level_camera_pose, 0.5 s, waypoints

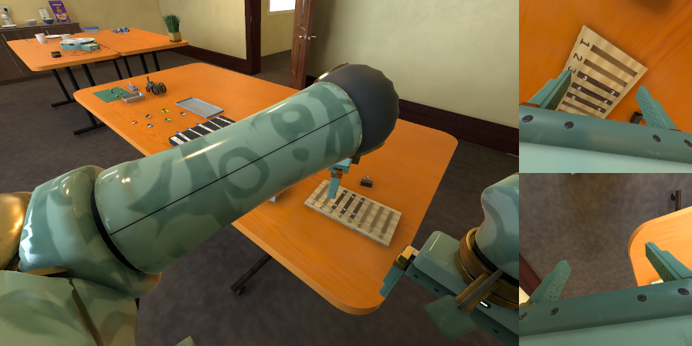R 224 337 110, 1 100 -1, -66 1 75, 110. L 202 417 478, 1 100 0, 33 0 94, 95. Camera 1224, 0 63 78, 100 0 0
R556584277501600499434501575110 L551604370501600500533500594095

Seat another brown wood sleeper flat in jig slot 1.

L530597384500600500474500597095
